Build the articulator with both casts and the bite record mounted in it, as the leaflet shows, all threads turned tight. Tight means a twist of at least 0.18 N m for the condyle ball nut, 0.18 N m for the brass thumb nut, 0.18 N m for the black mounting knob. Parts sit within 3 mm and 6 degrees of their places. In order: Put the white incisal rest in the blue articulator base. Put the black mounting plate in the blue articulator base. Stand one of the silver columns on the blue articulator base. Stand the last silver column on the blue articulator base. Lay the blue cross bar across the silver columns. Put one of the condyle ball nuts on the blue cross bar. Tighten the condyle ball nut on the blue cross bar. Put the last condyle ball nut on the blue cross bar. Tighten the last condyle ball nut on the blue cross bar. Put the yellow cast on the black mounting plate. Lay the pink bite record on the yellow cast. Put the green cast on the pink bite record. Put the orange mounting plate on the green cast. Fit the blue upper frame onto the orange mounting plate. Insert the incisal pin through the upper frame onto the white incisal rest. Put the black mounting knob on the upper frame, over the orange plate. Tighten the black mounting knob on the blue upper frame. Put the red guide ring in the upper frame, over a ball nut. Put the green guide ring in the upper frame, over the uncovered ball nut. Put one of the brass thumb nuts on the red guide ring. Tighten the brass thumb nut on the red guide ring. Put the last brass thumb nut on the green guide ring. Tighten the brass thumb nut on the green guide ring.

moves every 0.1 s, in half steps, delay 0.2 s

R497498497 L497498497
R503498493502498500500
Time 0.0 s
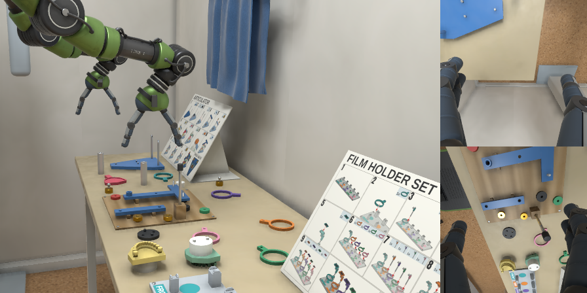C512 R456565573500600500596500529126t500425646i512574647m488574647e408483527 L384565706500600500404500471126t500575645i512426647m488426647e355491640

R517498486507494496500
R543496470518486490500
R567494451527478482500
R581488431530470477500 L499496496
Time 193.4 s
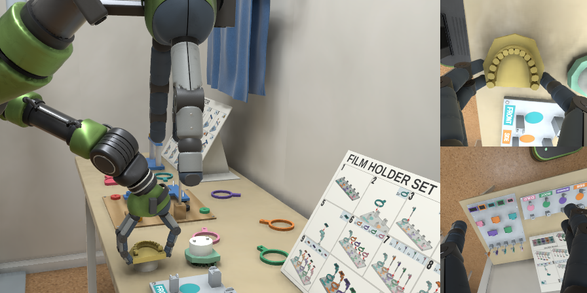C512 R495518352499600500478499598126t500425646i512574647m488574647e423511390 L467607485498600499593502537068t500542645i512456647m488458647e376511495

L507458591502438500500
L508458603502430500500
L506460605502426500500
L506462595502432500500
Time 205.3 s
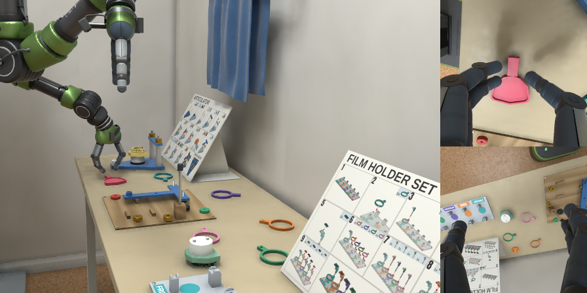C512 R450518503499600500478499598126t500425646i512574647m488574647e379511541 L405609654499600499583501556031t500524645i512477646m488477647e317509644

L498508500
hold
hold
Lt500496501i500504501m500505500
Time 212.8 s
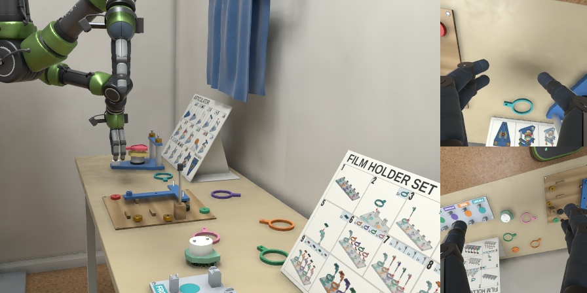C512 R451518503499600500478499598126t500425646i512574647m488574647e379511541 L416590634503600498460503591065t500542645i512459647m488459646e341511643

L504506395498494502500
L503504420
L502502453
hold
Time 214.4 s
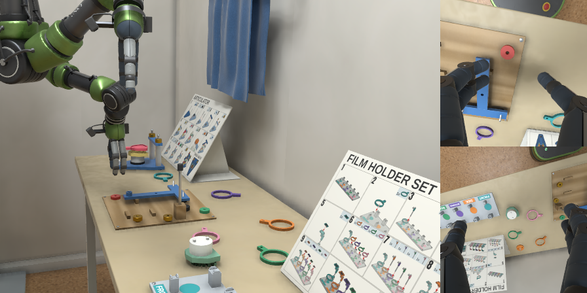C512 R457518493499600500478500598126t500425646i512574647m488574647e385511532 L425592600502600497457503590065t500542645i512459647m488459646e359509627

B512450501
B513446501
B514443501
B515440501
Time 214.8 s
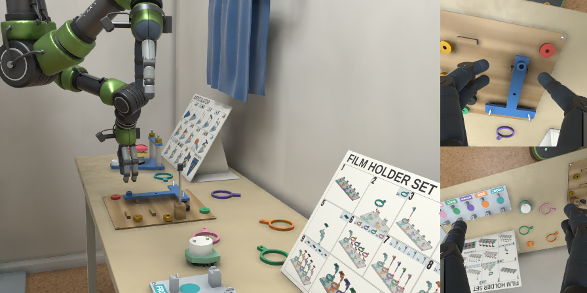C512 R468518478499600500478499597126t500425646i512574647m488574647e396511515 L435592585502600497457503590065t500542645i512459647m488459646e370509610

B515438500
B515436500
B516436501
L496498499 B516436501
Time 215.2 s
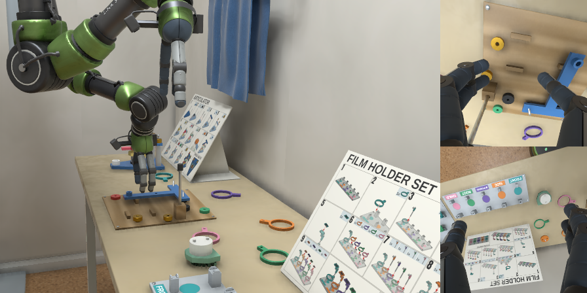C512 R486518453499600500478499597126t500425646i512574647m488574647e412511493 L453592560502600497457503590065t500542645i512459647m488459646e386509588

B515437501
B514439501
B514442501
B513445500
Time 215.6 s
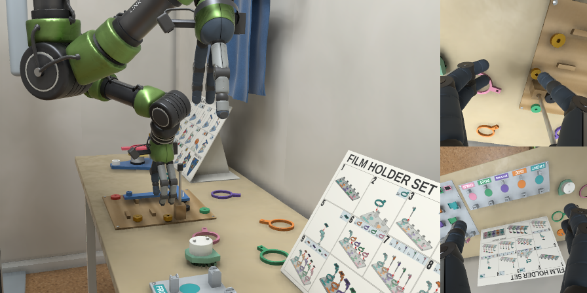C512 R502518429499600501477499597126t500425646i512574647m488574647e428511470 L469592536501600497456503590065t500542645i512459647m488459646e402509564

B512448500
B512453501
B511458501
B509463500
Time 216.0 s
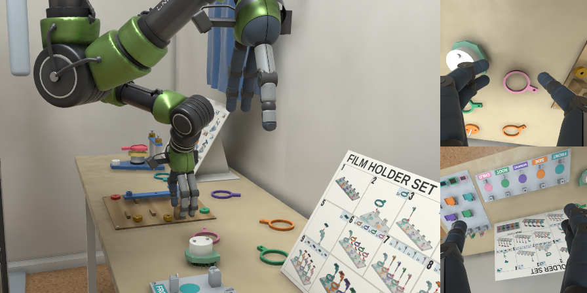C512 R516518409499600501477499597126t500425646i512574647m488574647e442511449 L483592516502600497456503590065t500542645i512459647m488459646e416509544

B507469500
B506475500
B504482500
B503488500
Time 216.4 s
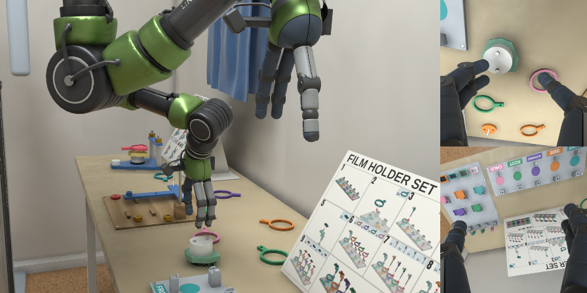C512 R526519396499600501477499597126t500425646i512574647m488574647e452511435 L492592503501600497456503590065t500542645i512459647m488459646e426509530

hold
hold
hold
hold
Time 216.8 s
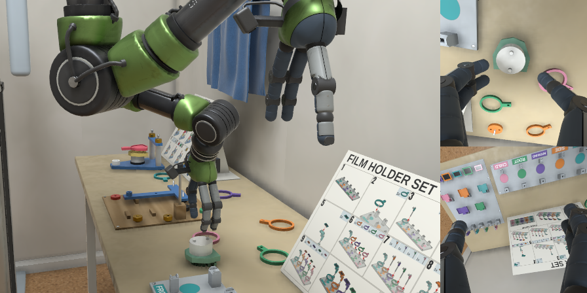C512 R528518393499600501477499597126t500425646i512574647m488574647e456511430 L494592500501600498456503590065t500542645i512459647m488459646e429509525

hold
hold
L501518494
L500536490
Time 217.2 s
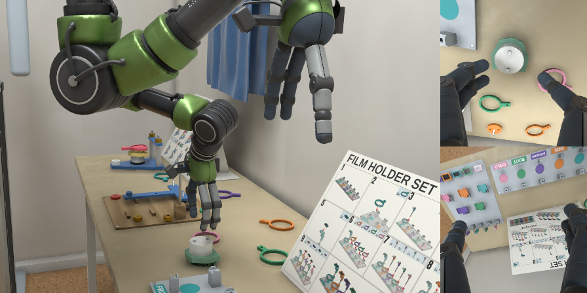C512 R528518393499600500477499597126t500425646i512574647m488574647e456511431 L494592500502600497456503590065t500542645i512459647m488459646e429509525

L498554490
L499560494498502500500
L498554498
L498538500
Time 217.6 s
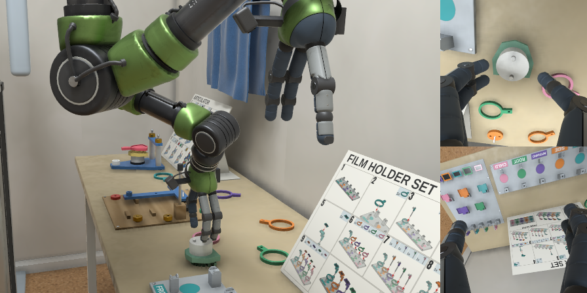C512 R528518393499600501477499597126t500425646i512574647m488574647e456511431 L494599498501600498456503590065t500542645i512459647m488459646e432509523

L496520501
L498508500
hold
hold
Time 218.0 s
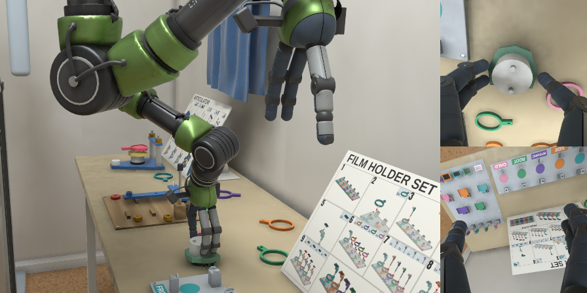C512 R528518393499600501477499597126t500425646i512574647m488574647e456511431 L494606498501600497457503590065t500542645i512459647m488459646e436507521

hold
Lt500492500i500508500m500508500
Lt500488500i500512500m500512500
Lt500488500i500512500m500512500
Lt500497500i500503500m500503500
Lt500491498i500507498m500507499
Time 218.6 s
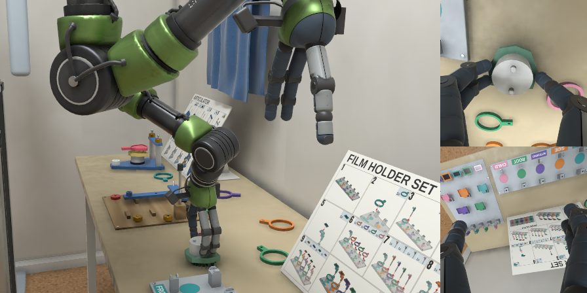C512 R528518393499600501477499597126t500425646i512574647m488574647e456511431 L494606498501600497457503590053t500536645i512465647m488465647e436507521

Lt500482495i500513497m500513497
Lt500478493i500517496m500516496
Lt500480494i500516496
L498490502t500479493i500519495m500518495
L498478502
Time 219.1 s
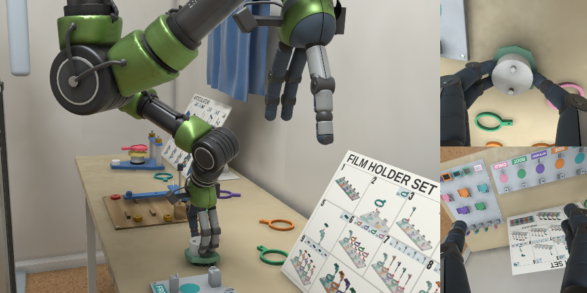C512 R528518393499600501477499597126t500425646i512574647m488574647e456511431 L494606498501600497457503590044t500530645i512469647m488469646e436507521

L499462515t500479494
L500448537500502500500
L499438564500504500500
L500428586
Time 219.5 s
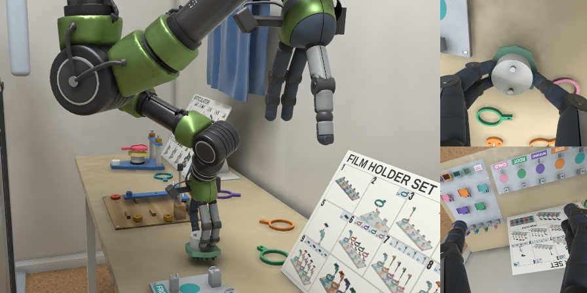C512 R528518393499600501477499597126t500425646i512574647m488574647e456511431 L495602499501600497457503590044t500530645i512469647m488470646e434508522

L501424598
L500424604502502500500
L498424605
L496424605
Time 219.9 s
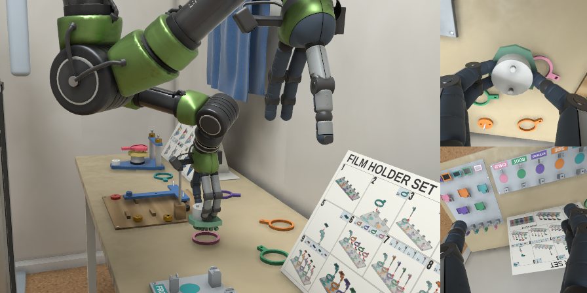C512 R528518393499600501477499597126t500425646i512574647m488574647e456511431 L495589514501600496459504591043t500530645i512469647m488470646e425510529

L494426606
L493426608502498500500
L491428608
L489428609502496500500
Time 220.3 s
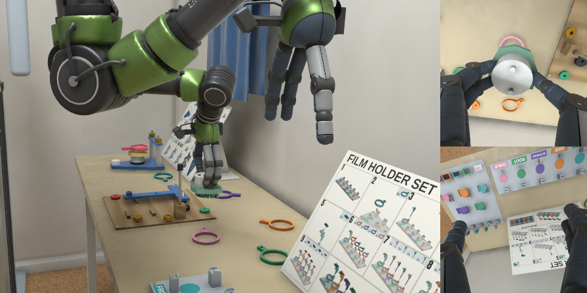C512 R528518393499600501477499597126t500425646i512574647m488574647e456511431 L495576533501600496459504591043t500530645i512469647m488470646e417511533

L489428609
L486428607500496502500
L483430610
L481434611502496502500
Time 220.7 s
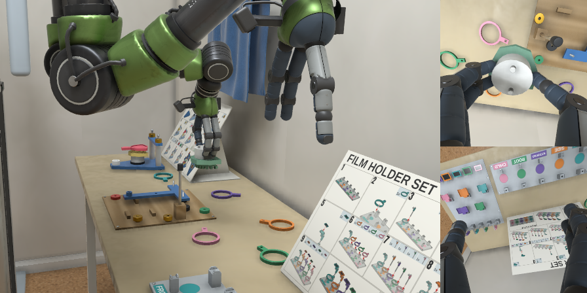C512 R528518393499600501477499597126t500425646i512574647m488574647e456511431 L493563553501600496457504590043t500530645i512469647m488470646e414511534

L477440613502494500500
L476446616502492500500
L474456618502492500500
L471464623502490502500
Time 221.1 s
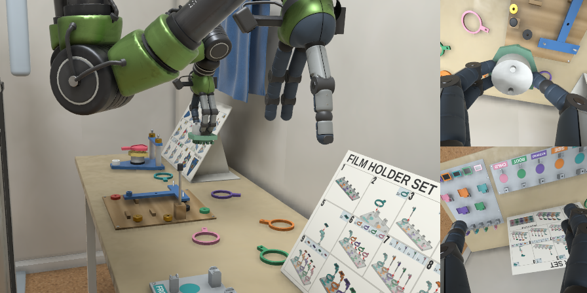C512 R528518393499600501477499597126t500425646i512574647m488574647e456511431 L489551573501600496455504589043t500530645i512469647m488470646e415511535

L467476624502490502500
L463486624502488500500
L459494623502488500500
L457496624502490500500
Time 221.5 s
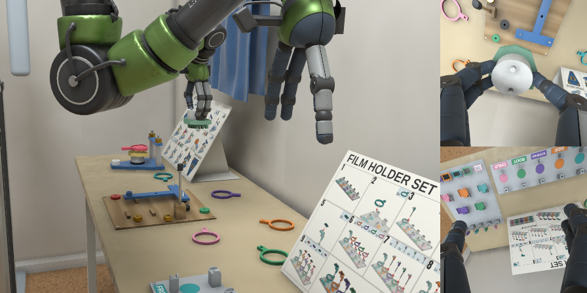C512 R528518393499600501477499597126t500425646i512574647m488574647e456511431 L484546594501600496449504586043t500530645i512469647m488470646e420511538

L455498622502492500500
L450498621
L448498622
L446498620502502502500
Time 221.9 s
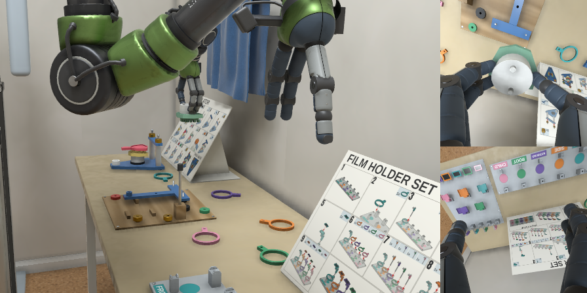C512 R528518393499600501477499597126t500425646i512574647m488574647e456511431 L476545616501600496444504583043t500530645i512469647m488470646e425510545

L444498618
L441500615502506500500
L438498613502506500500
L434498612502508500500
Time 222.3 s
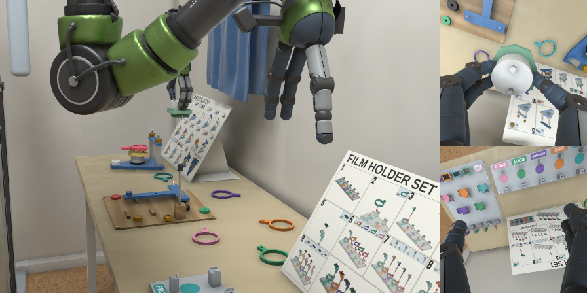C512 R528518394499600500477499597126t500425646i512574647m488574647e456511431 L467545638501600496445504583043t500530645i512469647m488470646e428508554

L432496611502508500500
L429498609502510500500
L427498608502510500500
L422498605502510500500
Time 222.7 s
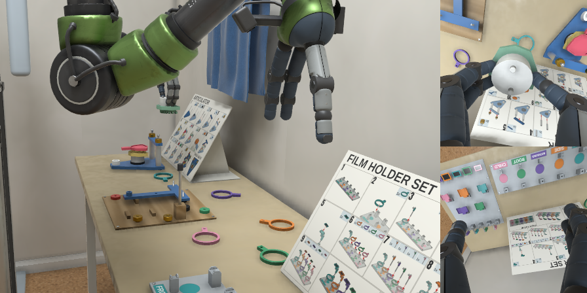C512 R528518394499600500477499597126t500425646i512574647m488574647e456511431 L456545655501600496448504585043t500530645i512469647m488470646e428504566

L420496603502512500500
L417496600503512497500
L416496596503512497500
L415496592502512500500
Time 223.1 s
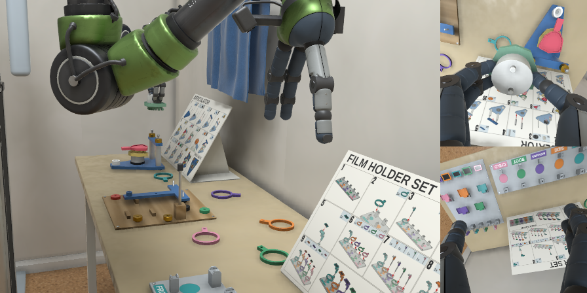C512 R528518394499600500477499597126t500425646i512574647m488574647e456511431 L441546677500600496455504589043t500530645i512469647m488470646e426499579

L423494580502512500500
L436494565502510500500
L456496542502508500500
hold
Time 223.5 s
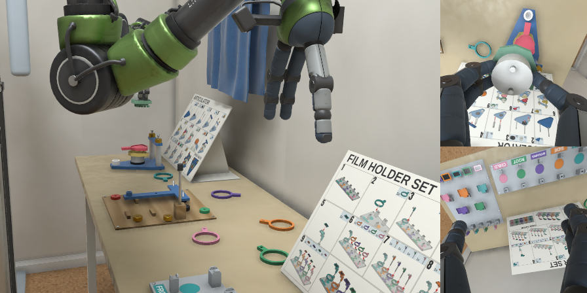C512 R528518394499600500477499597126t500425646i512574647m488574647e456511431 L426546693501600496461504592043t500530645i512469647m488470646e422491592

L493496506
hold
L500496498502500500500
L499496496
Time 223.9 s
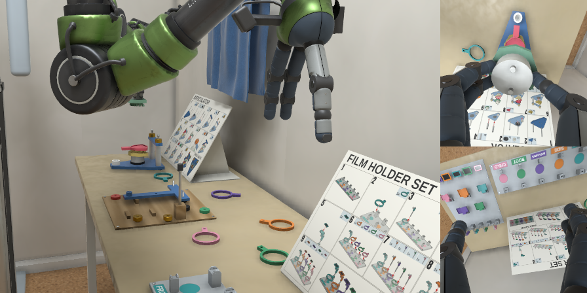C512 R528518394499600500477500597126t500425646i512574647m488574647e456511431 L422546697501600496464504593043t500530645i512469647m488470646e419487596

hold
hold
R498504498 L498500498
R499512496e500512500 L499508496e500510502
R499526496e502528500 L499522496e500526502
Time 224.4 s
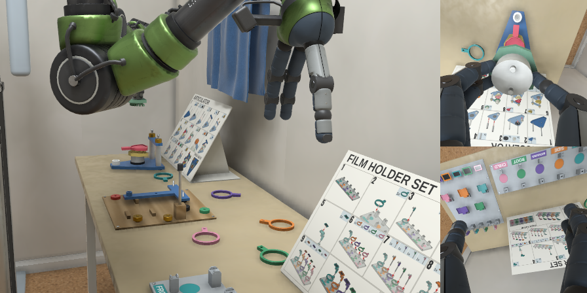C512 R528518394499600500477500597126t500425646i512574647m488574647e456511431 L422546697501600497464503593043t500530645i512469647m488470646e419488596

R499542496e502542500 L499538496e500542502
R500556498e496550501 L500550498e500548502
R500560498e494552501 L500556498e500548502
R497556497e496550501 L498552498e500548502
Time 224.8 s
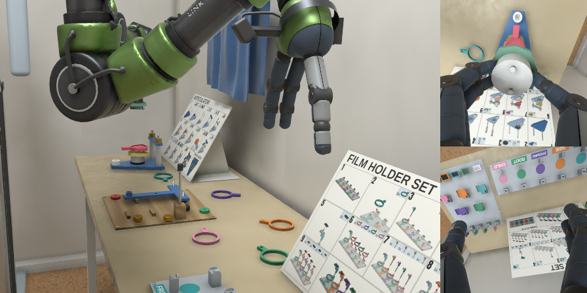C512 R528522394499600500477500597126t500425646i512574647m488574647e456515431 L422550697501600497464503593043t500530645i512469647m488470646e419491596

R497550497e500550500 L497548497e500548502
R497550497e500550500 L497544497e500548500
R499550496e502550500 L499546496e500548500
R499550496e502550500 L499546496e500548502
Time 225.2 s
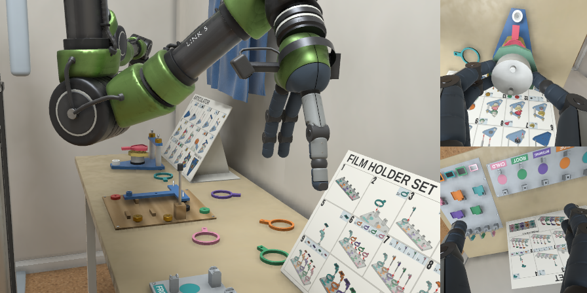C512 R528532394499600500477500597126t500425646i512574647m488574647e455524431 L422560697501600497464503593043t500530645i512469647m488470646e419500596

R499552496e500550500 L500548498e500548502
R500550498e502550500 L500544498e500548502
R500550498e500550500 L500546498e500548502
R500548498e502550500 L499544496e500548500
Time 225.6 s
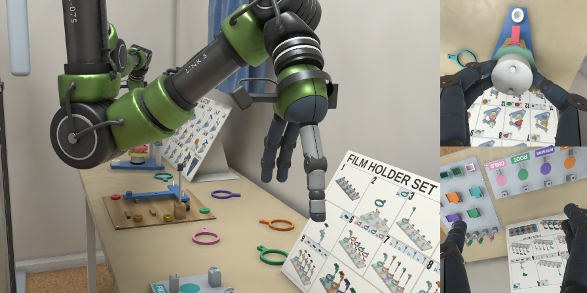C512 R528542394499600500477500597126t500425646i512574647m488574647e455533431 L422569697501600497464503593043t500530645i512469647m488470646e419509596

R497548497e502550500 L499544496e500548500
R497540497e506550499 L499536496e500550500
R497528497e510542498 L500524498e500542502
R499514496 L500510498t500480495m500519495
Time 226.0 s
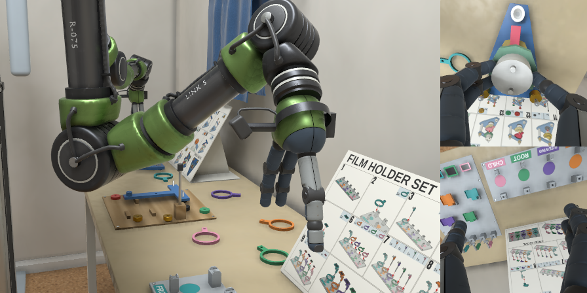C512 R528551394499600500477500597126t500425646i512574647m488574647e455542431 L422578697501600497464503593043t500530645i512469647m488470646e419518596

hold
hold
L497498497
hold
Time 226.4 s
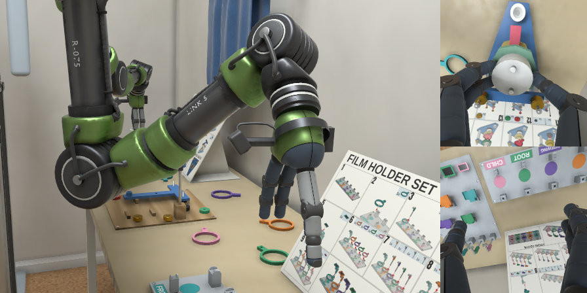C512 R528554394499600500477500597126t500425646i512574647m488574647e456547431 L423581697501600497464503593044t500530645i512469647m488470646e419524596

hold
L502508498
L505516497
L505518497498500500500
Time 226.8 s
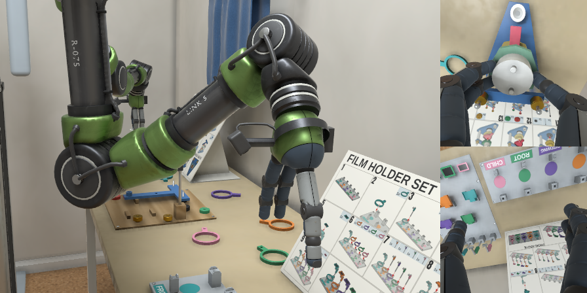C512 R527554394499600500477500597126t500425646i512574647m488574647e456547431 L422582697501600497464503593044t500531645i512470647m488470646e419524596

L502512498
L500506498500498500500
L499504496
L499506496
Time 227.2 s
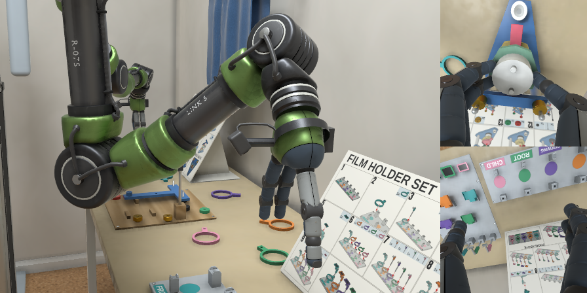C512 R528554394499600500477500597126t500425646i512574647m488574647e456547431 L423585697501600496464504593044t500531645i512470647m488470646e420523597

L500506498
L500504498
hold
hold
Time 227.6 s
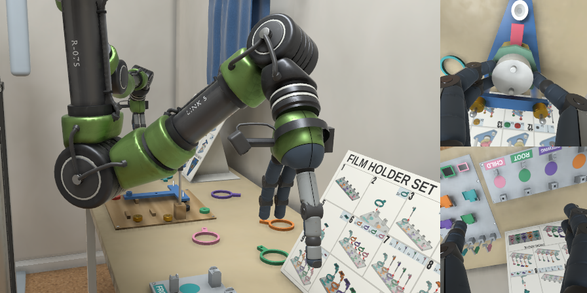C512 R527554394499600500477500597126t500425646i512574647m488574647e456547431 L423586697501600496463504593044t500531645i512470647m488470646e420523597

hold
Lt500484496i500514497m500514497
Lt500495499i500505499m500505499
Lt500501500i500499500m500499500
Lt500502500i500498500m500498500
Lt500503500i500497500m500497500
Lt500504500i500496500m500496500
Lt500510500i500491500m500491500
Lt500508500i500493500
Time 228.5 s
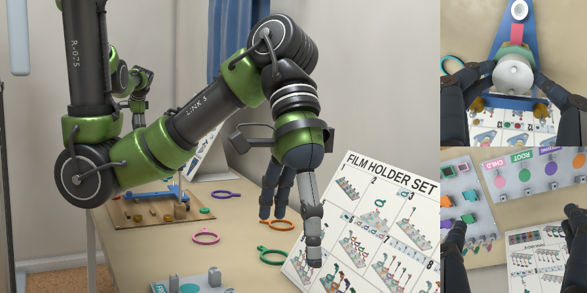C512 R527554394499600500477500597126t500425646i512574647m488574647e456547431 L423587697501600496463504593050t500534645i512467647m488467646e420523597

Lt500505500i500495500
hold
hold
hold
hold
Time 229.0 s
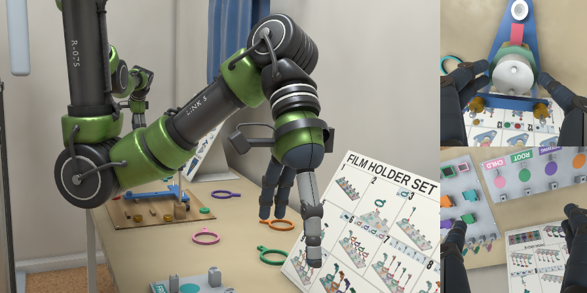C512 R527554394499600500477500597126t500425646i512574647m488574647e456547431 L423587697501600496463504593066t500542645i512459647m488459646e420523597

hold
L499496496
L499496494
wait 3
L500476498t500501500i500499500m500499500
L500452498
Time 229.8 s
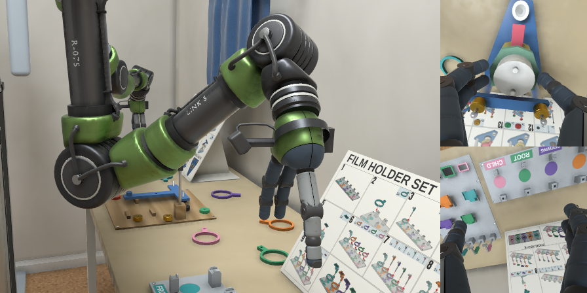C512 R527554394499600500477500597126t500425646i512574647m488574647e456547431 L423587696501600496463504593066t500542645i512459647m488459646e420523596

L503432493500502500500
L509428484i500499500
L532450456500506500500
L556476429500510500500
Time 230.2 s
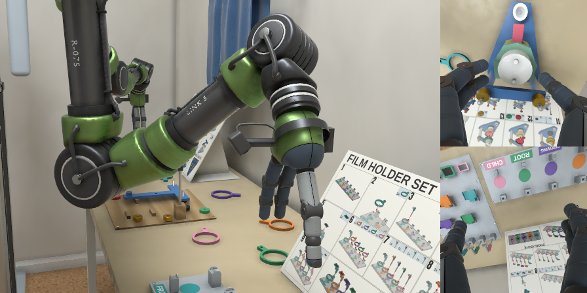C512 R527554394499600500477500597126t500425646i512574647m488574647e456547431 L424579696501600497463503593067t500543645i512459647m488459646e420524596

L574500404500514500500
L578508397500516500500
L580512395500516500500
L580512397500516498500
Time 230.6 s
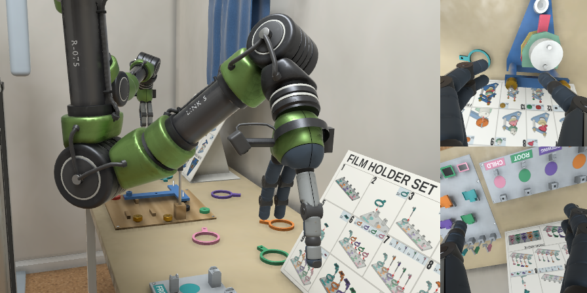C512 R527554394499600500477500597126t500425646i512574647m488574647e456547431 L434574684500600497469503595067t500543645i512458647m488459646e422531587

L580512397500518498500
L580512397500520498500
L580512397498522500500
L580512397500522500500
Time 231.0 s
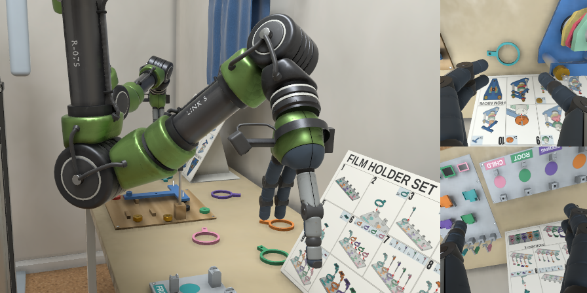C512 R528554394499600500477500597126t500425646i512574647m488574647e456547431 L448577665500600498480502598067t500543645i512458647m488459646e425539571

L580512397500522498500
L578512397500524498500
L579512399498524498500
L579512399498526498500
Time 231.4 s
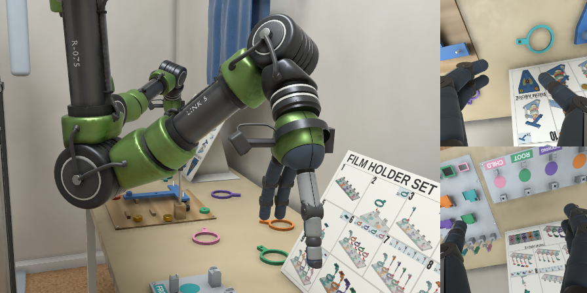C512 R528554394499600500477500597126t500425646i512574647m488574647e456547431 L463579647500600498493502600067t500543645i512458647m488459646e425543558

L581512399500528498500
L580512397500528498500
L580512397500530498500
L578514397500530498500
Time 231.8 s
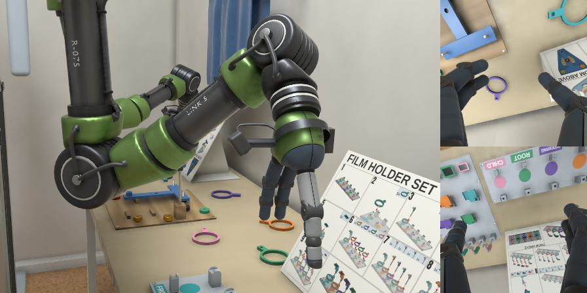C512 R528554394499600500477500597126t500425646i512574647m488574647e456547431 L478581629500600498510502599067t500543645i512458647m488459646e424545548

L579512399500530498500
L579512399500530498500
L581512399500532498500
L581512399500532498500
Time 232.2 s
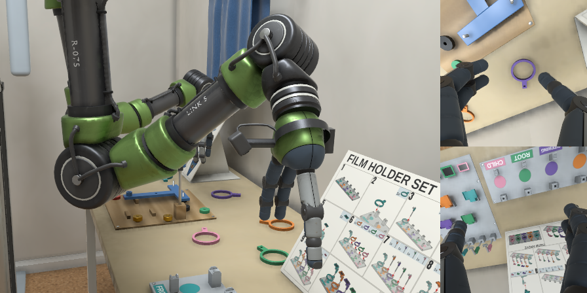C512 R528554393499600500477499597126t500425646i512574647m488574647e456547431 L492584610500600499528501596067t500543645i512458647m488459646e422546542

L581514399500532498500
L581512399500532498500
L581512399498530498500
L581512399498530498500
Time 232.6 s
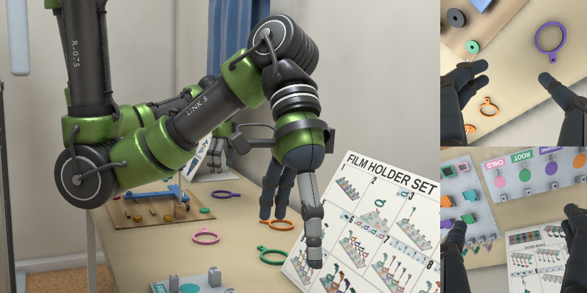C512 R528554393499600500477499597126t500425646i512574647m488574647e456547431 L507586592500600499547501588067t500543645i512458647m488459646e423546539

L579512399500530498500
L578512397500528500500
L578510397500528500500
L581510399500526498500
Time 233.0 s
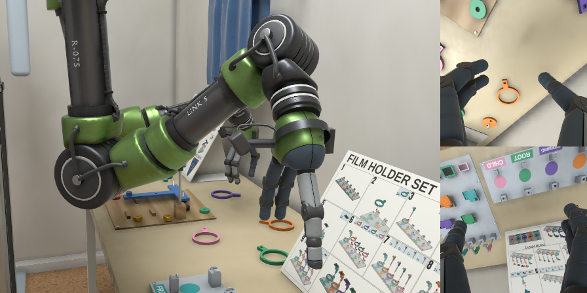C512 R528554393499600500477499597126t500425646i512574647m488574647e456547431 L522589574500600500563501578067t500543645i512458647m488459646e428546538

L579512399500526498500
R498498500 L579512399500524498500
L579512399498524498500
L581510399498522498500
